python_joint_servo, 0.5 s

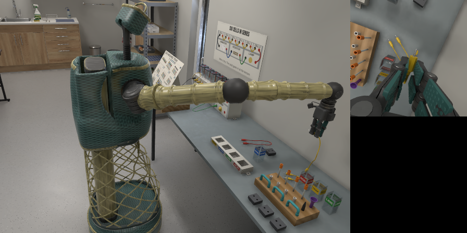R joints 116 42 48 46 -58 -88 -103, 920 -609 289, -1 4 -100, 99 16 0, 12. Torso joints 628. Base. Camera -147 -1508 957, 28 84 -46, 96 -29 5
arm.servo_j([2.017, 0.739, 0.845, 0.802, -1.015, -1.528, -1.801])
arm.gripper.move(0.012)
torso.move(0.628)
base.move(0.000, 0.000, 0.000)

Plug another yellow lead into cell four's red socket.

arm.servo_j([2.045, 0.703, 0.855, 0.713, -0.994, -1.616, -1.838])
arm.gripper.move(0.000)
